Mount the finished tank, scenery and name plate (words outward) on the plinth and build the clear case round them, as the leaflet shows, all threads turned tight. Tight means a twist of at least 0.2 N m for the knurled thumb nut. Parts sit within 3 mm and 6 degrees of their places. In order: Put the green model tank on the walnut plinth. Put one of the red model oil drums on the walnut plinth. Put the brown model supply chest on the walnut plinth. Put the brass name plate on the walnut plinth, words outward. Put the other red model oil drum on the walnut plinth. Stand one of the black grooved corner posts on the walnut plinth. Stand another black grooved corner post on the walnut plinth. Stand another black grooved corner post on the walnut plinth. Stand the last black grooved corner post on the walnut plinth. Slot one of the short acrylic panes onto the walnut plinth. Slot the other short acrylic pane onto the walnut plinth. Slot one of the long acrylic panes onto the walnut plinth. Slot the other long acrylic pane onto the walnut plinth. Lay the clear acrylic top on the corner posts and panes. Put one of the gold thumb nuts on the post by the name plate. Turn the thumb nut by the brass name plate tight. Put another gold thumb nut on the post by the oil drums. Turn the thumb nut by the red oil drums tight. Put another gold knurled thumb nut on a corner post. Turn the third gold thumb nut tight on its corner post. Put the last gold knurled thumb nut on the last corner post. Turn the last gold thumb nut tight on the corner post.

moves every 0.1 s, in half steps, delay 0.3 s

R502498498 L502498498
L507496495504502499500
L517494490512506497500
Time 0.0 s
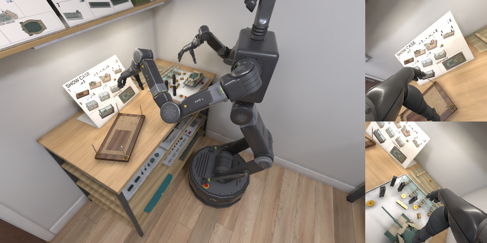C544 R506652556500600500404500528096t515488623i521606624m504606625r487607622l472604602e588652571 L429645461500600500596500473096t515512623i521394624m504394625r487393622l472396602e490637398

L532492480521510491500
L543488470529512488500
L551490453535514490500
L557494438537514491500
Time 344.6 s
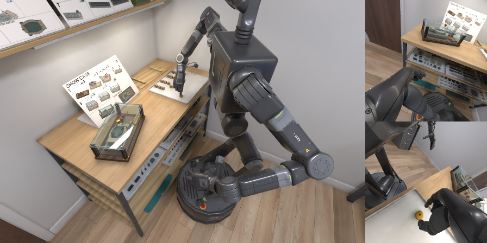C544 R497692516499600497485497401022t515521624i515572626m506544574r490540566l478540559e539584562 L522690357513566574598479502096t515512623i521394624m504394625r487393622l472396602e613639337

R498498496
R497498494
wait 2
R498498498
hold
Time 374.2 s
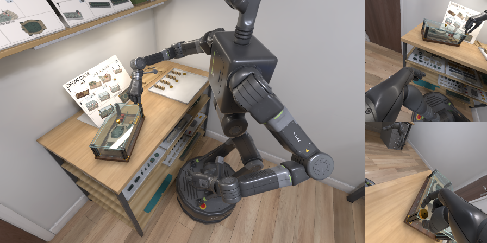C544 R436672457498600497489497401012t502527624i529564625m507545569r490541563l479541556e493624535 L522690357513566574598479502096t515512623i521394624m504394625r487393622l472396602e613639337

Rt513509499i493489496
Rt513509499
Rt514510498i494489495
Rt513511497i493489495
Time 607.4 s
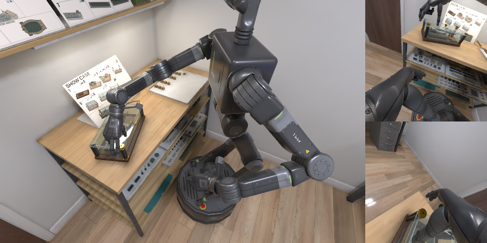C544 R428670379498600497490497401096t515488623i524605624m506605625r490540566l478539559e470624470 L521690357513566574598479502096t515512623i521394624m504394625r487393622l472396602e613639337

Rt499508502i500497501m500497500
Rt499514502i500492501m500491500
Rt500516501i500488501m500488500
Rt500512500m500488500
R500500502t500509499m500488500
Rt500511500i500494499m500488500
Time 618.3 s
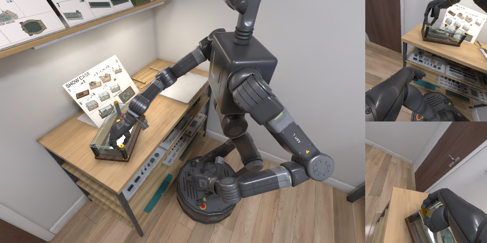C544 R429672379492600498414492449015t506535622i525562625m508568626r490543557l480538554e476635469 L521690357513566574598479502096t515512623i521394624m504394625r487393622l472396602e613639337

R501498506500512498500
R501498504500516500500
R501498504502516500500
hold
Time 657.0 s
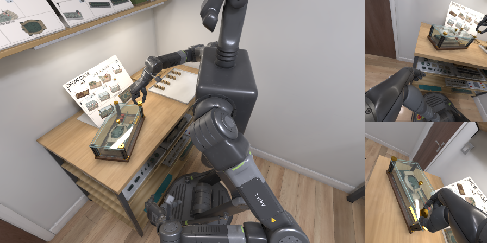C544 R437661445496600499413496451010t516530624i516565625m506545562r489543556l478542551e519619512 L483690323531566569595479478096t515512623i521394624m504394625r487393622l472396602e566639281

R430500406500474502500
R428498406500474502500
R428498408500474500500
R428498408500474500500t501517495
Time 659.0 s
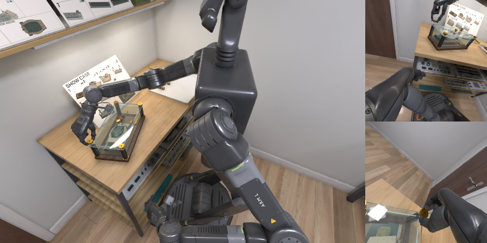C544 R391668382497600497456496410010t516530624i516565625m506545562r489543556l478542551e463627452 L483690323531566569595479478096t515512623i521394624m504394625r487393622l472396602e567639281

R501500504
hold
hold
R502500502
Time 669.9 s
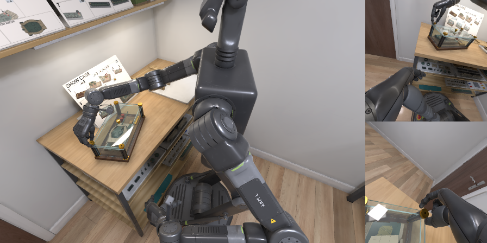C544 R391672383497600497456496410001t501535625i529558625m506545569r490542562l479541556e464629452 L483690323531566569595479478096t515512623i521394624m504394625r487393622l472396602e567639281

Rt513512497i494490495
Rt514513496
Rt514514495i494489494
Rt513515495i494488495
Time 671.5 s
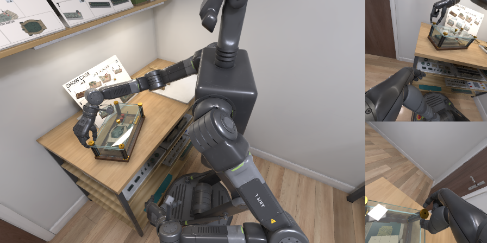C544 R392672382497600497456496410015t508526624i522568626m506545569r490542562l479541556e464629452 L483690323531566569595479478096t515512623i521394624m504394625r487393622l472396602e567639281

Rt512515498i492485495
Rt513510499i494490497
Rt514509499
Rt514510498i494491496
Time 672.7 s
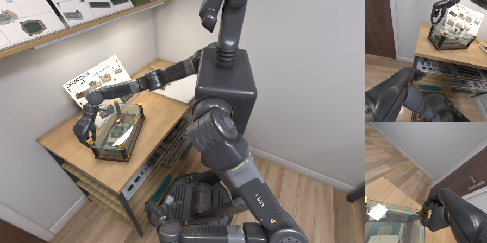C544 R391672382497600497456496410010t512529625i519564626m506545569r490542562l479541556e464629452 L483690323531566569595479478096t515512623i521394624m504394625r487393622l472396602e567639281

Rt500496500i499505500
Rt494498500i505503500
Rt488502500i512499500
Rt484506500i515494500
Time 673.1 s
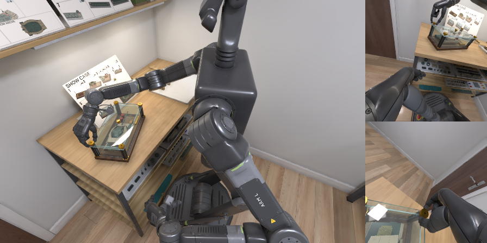C544 R392672382497600497456496410014t517527625i515567626m506545569r490542562l479541556e464629452 L483690323531566569595479478096t515512623i521394624m504394625r487393622l472396602e567639281

Rt488509500i512492500
Rt496510500i503491499
Rt506513499i495488497
Rt512515497i492485495
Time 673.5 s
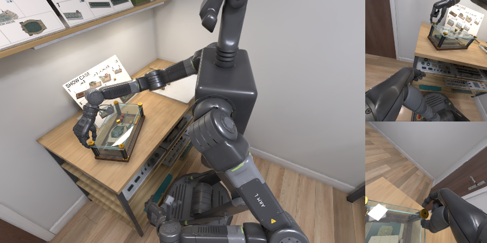C544 R392672382497600497456496410013t505527625i526567626m506545569r490542562l479541556e464629452 L483690323531566569595479478096t515512623i521394624m504394625r487393622l472396602e567639281

Rt514510499i494490497
hold
Rt513509498i494490496
Rt513511497i494490495
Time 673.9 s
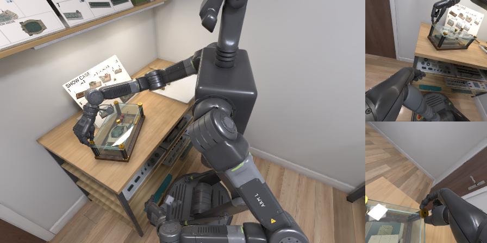C544 R392672383497600497456496410000t501536625i528558625m506545569r490542562l479541556e464629452 L483690323531566569595479478096t515512623i521394624m504394625r487393622l472396602e567639281

Rt513512496i493489495
Rt514514495i494489495
Rt513515495i494487495
Rt512517494
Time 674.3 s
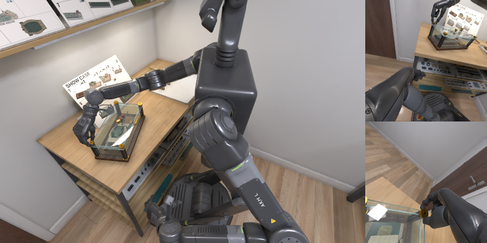C544 R391672383497600497456496410006t505532625i525561625m506545569r490542562l479541556e464629452 L483690323531566569595479478096t515512623i521394624m504394625r487393622l472396602e567639281

hold
Rt504501499i498501500
Rt502497500i498504500
Rt501496500i498505500
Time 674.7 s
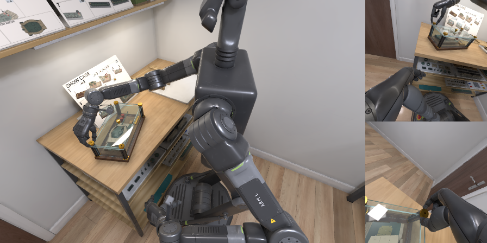C544 R391672382497600497456496410010t513529625i517564625m506545569r490542562l479541556e464629452 L483690323531566569595479478096t515512623i521394624m504394625r487393622l472396602e567639281

Rt497498500i503503500
Rt490500500i509500500
Rt485505500i515496500
Rt485508500i514493500
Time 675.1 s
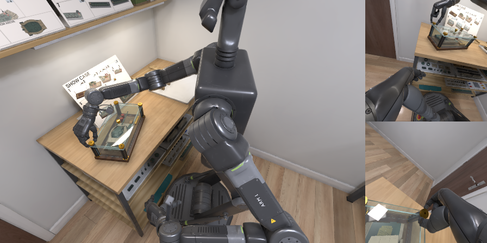C544 R392672382497600497456496410014t517526625i515567625m506545569r490542562l479541556e464629452 L483690323531566569595479478096t515512623i521394624m504394625r487393622l472396602e567639281

Rt492509499i507492499
Rt502512499i498489498
Rt511514498i493486496
Rt512515498i492486496
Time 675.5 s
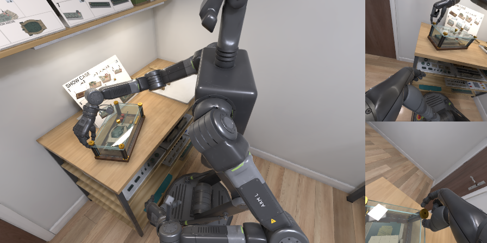C544 R392672382497600497456496410011t502529625i529565626m506545569r490542562l479541556e464629452 L483690323531566569595479478096t515512623i521394624m504394625r487393622l472396602e567639281

Rt513509499i494490497
Rt513509498
Rt514510497i494491495
Rt514512497
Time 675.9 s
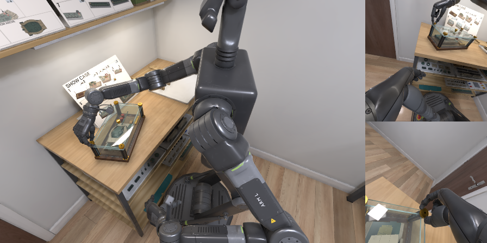C544 R391672383497600497456496410001t501535625i529558625m506545569r490542562l479541556e464629452 L483690323531566569595479478096t515512623i521394624m504394625r487393622l472396602e567639281

Rt514513496i493489495
Rt514515495i494488495
Rt513516494i495487495
Ri497486495
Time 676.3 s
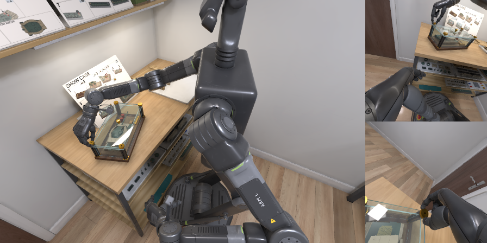C544 R391672382497600497456496410006t505531625i525561625m506545569r490542562l479541556e464629452 L483690323531566569595479478096t515512623i521394624m504394625r487393622l472396602e567639281

hold
Rt503499500i498503500
Rt501496500i498505500
Rt499496500i500505500
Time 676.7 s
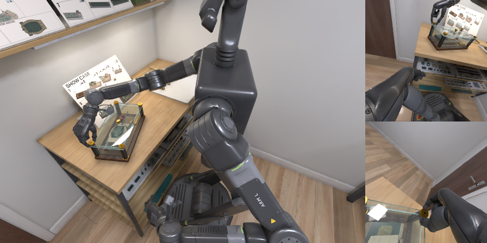C544 R391672383497600497456496410010t515529625i516564625m506545569r490542562l479541556e464629452 L483690323531566569595479478096t515512623i521394624m504394625r487393622l472396602e567639281

Rt493498500i507502500
Rt486503500i513498500
Rt484507500i515493500
Rt489509500i510492500
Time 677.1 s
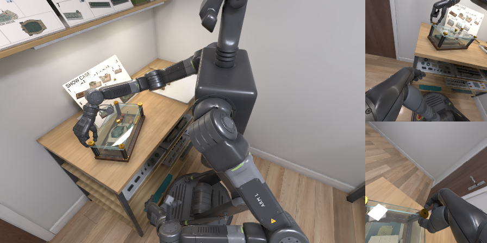C544 R392672382497600497456496410015t517526625i515568625m506545569r490542562l479541556e464629452 L483690323531566569595479478096t515512623i521394624m504394625r487393622l472396602e567639281

Rt499510499i502490498
Rt508513499i494487497
Rt513515497i492485495
Rt514510499i494490497
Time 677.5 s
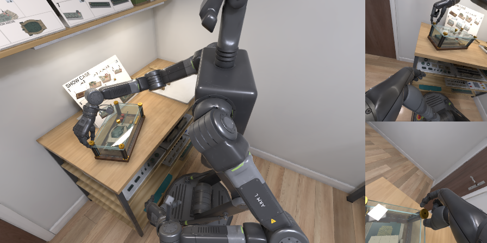C544 R392672382497600497456496410008t500531625i531563626m506545569r490542562l479541556e464629452 L483690323531566569595479478096t515512623i521394624m504394625r487393622l472396602e567639281

Ri494491496
Rt514510498
Rt513512497i493490496
Rt514513495i494489495
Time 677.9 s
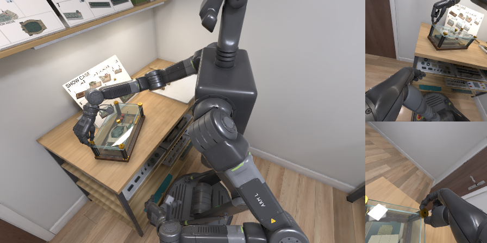C544 R392672383497600497456496410001t502535625i529557625m506545569r490542562l479541556e464629452 L483690323531566569595479478096t515512623i521394624m504394625r487393622l472396602e567639281

Ri494489495
R500500502t513516495i495487495
Rt511517495i495486495
hold
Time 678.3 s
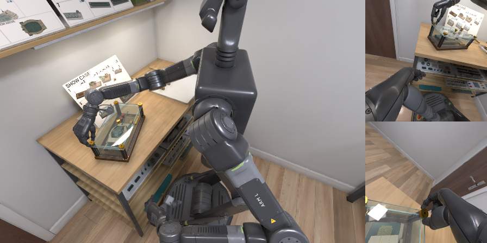C544 R391672382497600497456496410007t507530625i524561625m506545569r490542562l479541556e464629452 L483690323531566569595479478096t515512623i521394624m504394625r487393622l472396602e567639281

Rt503500499i497502500
Rt501497499i499505500
Rt501496499
Rt496498500i504503500
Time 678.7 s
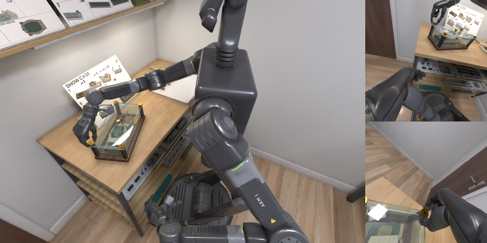C544 R391672382497600497456496410010t515529625i515564625m506545569r490542562l479541556e464629452 L483690323531566569595479478096t515512623i521394624m504394625r487393622l472396602e567639281

Rt489501500i511499500
Rt484506500i515495500
Rt486508500i513493500
Rt494509500i505492499
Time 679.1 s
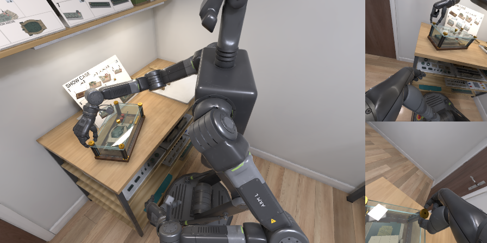C544 R392672382497600497456496410016t516525624i515569625m506545569r490542562l479541556e464629452 L483690323531566569595479478096t515512623i521394624m504394625r487393622l472396602e567639281

Rt505512499i497488497
Rt511515498i492485496
Rt514510499i493489497
hold
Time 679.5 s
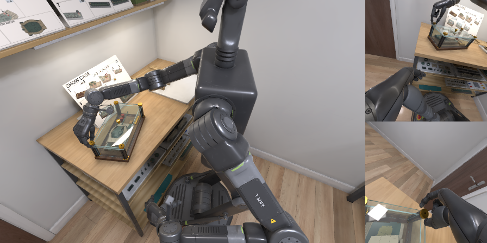C544 R392672382497600497456496410004t499533625i531561625m506545569r490542562l479541556e464629452 L483690323531566569595479478096t515512623i521394624m504394625r487393622l472396602e567639281

Rt514510498i495490496
Rt513512497i494490495
Rt514513496
Rt513514495i493489495
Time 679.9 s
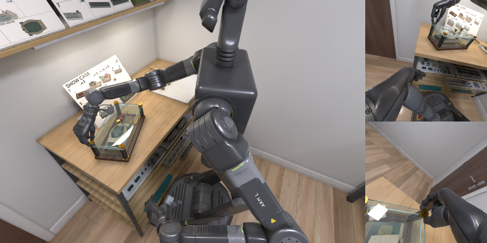C544 R391672383497600497456496410003t503533625i527559625m506545569r490542562l479541556e464629452 L483690323531566569595479478096t515512623i521394624m504394625r487393622l472396602e567639281

Rt513515495
Rt512516495i495486495
Ri497486495
Rt504501499i496501500
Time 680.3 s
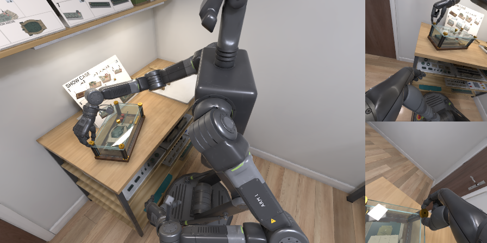C544 R391672383497600497456496410008t508530625i523562625m506545569r490542562l479541556e464629452 L483690323531566569595479478096t515512623i521394624m504394625r487393622l472396602e567639281

Rt502498499i499504500
Rt501496499i499505500
Rt498497500i502504500
Rt492500500i508501500
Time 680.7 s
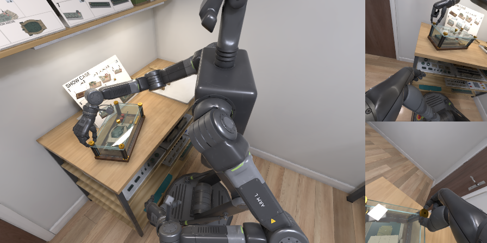C544 R391672382497600497456496410011t516528625i515565625m506545569r490542562l479541556e464629452 L483690323531566569595479478096t515512623i521394624m504394625r487393622l472396602e567639281

Rt486504500i514496500
Rt485508500i515493500
Rt491509500i509492500
Rt500511499i500490498
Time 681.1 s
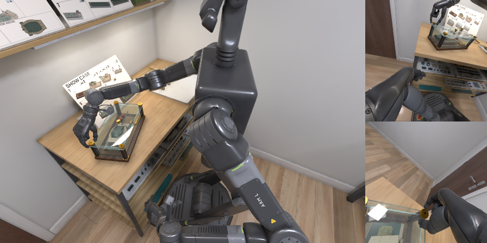C544 R392672382497600497456496410017t514525625i518569626m506545569r490542562l479541556e464629452 L483690323531566569595479478096t515512623i521394624m504394625r487393622l472396602e567639281

Rt509514498i493486496
Rt512515498i492485495
Rt513510499i494490497
Rt513510499
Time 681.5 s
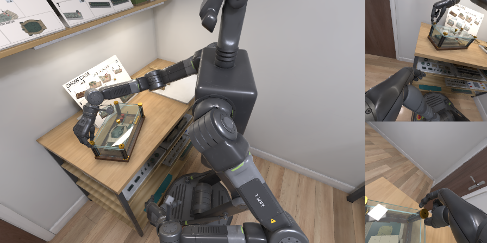C544 R392672383497600497456496410004t500534625i531560625m506545569r490542562l479541556e464629452 L483690323531566569595479478096t515512623i521394624m504394625r487393622l472396602e567639281

Rt514510498i494491496
Rt514512496i493490495
Rt514513496i493490495
Rt514515495i493489495
